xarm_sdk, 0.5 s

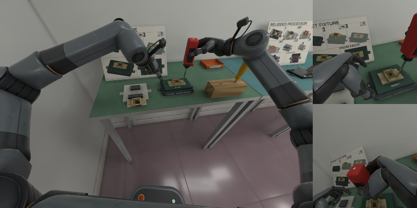R 654 -120 217, -5 91 -41, 100 7 3, 36, tips 18 19 124, 26 71 124, 6 71 124, -15 71 121. L 607 28 125, 14 -47 -87, -95 -30 1, 47, tips 17 -3 124, 27 -89 125, 6 -44 75, -13 -40 67. Base. Camera 131 5 402, 69 5 -73, 7 -100 0
right.set_servo_cartesian([654.1, -120.4, 217.0, 176.2, -65.4, 97.3])
right.set_gripper_position(317)
right.move_thumb(18.4, 18.7, 123.7)
right.move_index(25.7, 70.8, 124.3)
right.move_middle(5.6, 71.1, 124.4)
right.move_ring(-14.7, 70.9, 120.9)
left.set_servo_cartesian([606.6, 27.7, 125.4, 179.6, -29.7, -72.2])
left.set_gripper_position(415)
left.move_thumb(16.6, -3.1, 123.9)
left.move_index(27.4, -89.1, 125.3)
left.move_middle(5.6, -43.8, 75.1)
left.move_ring(-13.1, -40.4, 67.0)
base.move(0.0, 0.0, 0.0)

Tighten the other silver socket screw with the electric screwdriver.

right.set_servo_cartesian([655.6, -124.1, 216.0, 176.2, -65.4, 97.1])
right.set_gripper_position(186)
right.move_thumb(22.0, 54.7, 111.8)
right.move_index(24.7, 50.8, 118.3)
right.move_middle(5.6, 60.4, 120.5)
right.move_ring(-15.7, 66.8, 119.9)
left.set_servo_cartesian([606.1, 27.9, 125.8, 179.6, -29.7, -72.3])
left.set_gripper_position(414)
left.move_thumb(16.8, -3.2, 123.9)
left.move_index(27.0, -89.4, 125.2)
left.move_middle(5.6, -43.8, 75.7)
left.move_ring(-13.1, -40.3, 67.5)
